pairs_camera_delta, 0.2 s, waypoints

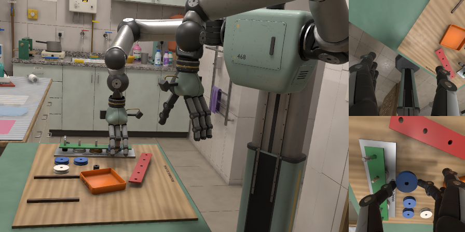R -218 106 1366, -9 96 25, 34 26 -90, 44, tips 0 -32 145, 23 82 143, 0 30 146, -23 83 143. L 20 27 991, -8 97 24, -70 -23 67, 126, tips 0 76 145, 23 -74 147, 0 -74 147, -23 -74 147. Base. Camera 527, 9 -97 -24

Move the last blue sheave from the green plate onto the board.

R: position x=+2 y=+32 z=-11 rotation rx=+0.4 ry=-4.3 rz=-1.2 grip=-15 thumb thumb_x=+0 thumb_y=+13 thumb_z=-3 index index_x=+0 index_y=-3 index_z=+2 middle middle_x=+0 middle_y=-20 middle_z=-6 ring ring_x=+0 ring_y=-5 ring_z=+2 | L: position x=+0 y=+0 z=+1 rotation rx=+0.0 ry=+0.0 rz=+0.1 | base forward=+0 left=+0 turn_left=+0.0
